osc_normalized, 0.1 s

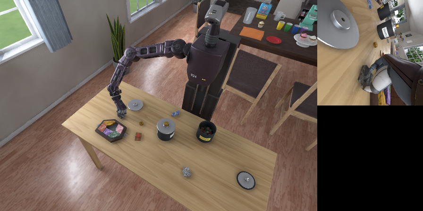R 393 -416 19, 43 -1 -90, 2 100 0, 21, tips 13 16 104, 13 62 105, 5 37 56, -8 34 51, -17 33 46. Base. Camera 934 211 1049, -56 -33 -76, -53 85 2

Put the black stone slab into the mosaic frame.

[0.000, 0.000, 0.010, 0.000, 0.000, 0.000, 0.84, 0.000, 0.000, 0.000, 0.000, 0.000, 0.000, 0.000, 0.000, -0.007, 0.001, 0.000, -0.009, -0.003, -0.003, -0.009, 0.000, 0.000, 0.000]
